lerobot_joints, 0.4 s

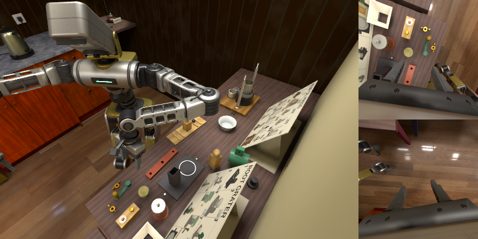R joints 101 44 -96 78 -83 93 -41, 525 -270 246, 0 0 -100, 97 -26 0, 63. L joints 96 57 -94 127 -95 78 43, 386 171 207, 19 -12 -97, -47 -88 2, 69. Torso joints 443. Base. Camera 740 441 846, -69 -12 -72, -14 99 -4
{"right_j1.pos": 100.8, "right_j2.pos": 43.7, "right_j3.pos": -96.3, "right_j4.pos": 77.8, "right_j5.pos": -82.5, "right_j6.pos": 93.0, "right_j7.pos": -41.1, "right_grip.pos": 57, "left_j1.pos": 96.2, "left_j2.pos": 56.9, "left_j3.pos": -94.1, "left_j4.pos": 127.0, "left_j5.pos": -94.9, "left_j6.pos": 78.3, "left_j7.pos": 42.7, "left_grip.pos": 63, "t1.pos": 443.1, "forward.pos": 0.0, "left.pos": 0.0, "turn_left.pos": 0.0}

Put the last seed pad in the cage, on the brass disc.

{"right_j1.pos": 100.8, "right_j2.pos": 43.9, "right_j3.pos": -96.2, "right_j4.pos": 78.0, "right_j5.pos": -82.5, "right_j6.pos": 92.9, "right_j7.pos": -41.1, "right_grip.pos": 57, "left_j1.pos": 96.2, "left_j2.pos": 56.8, "left_j3.pos": -94.1, "left_j4.pos": 127.0, "left_j5.pos": -94.9, "left_j6.pos": 78.4, "left_j7.pos": 42.8, "left_grip.pos": 63, "t1.pos": 443.1, "forward.pos": 0.0, "left.pos": 0.0, "turn_left.pos": 11.2}
